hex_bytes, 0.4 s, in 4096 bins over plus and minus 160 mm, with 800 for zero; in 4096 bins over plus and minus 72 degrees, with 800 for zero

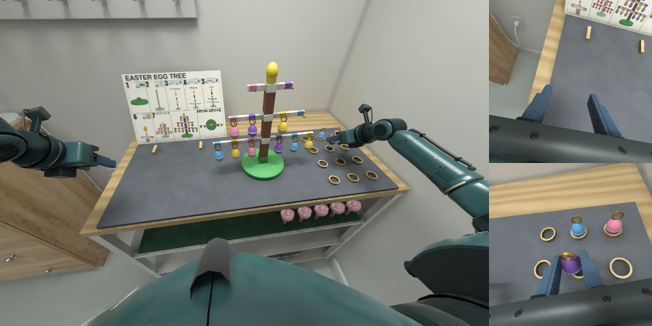R 370 400 556, -24 66 71, 95 0 32, 29. L -399 314 315, -8 82 56, 99 0 14, 56. Base. Camera 1340, 0 70 72, 100 0 0

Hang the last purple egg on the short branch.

9F852F53A800800800FFF8008008008008008007DB800800800
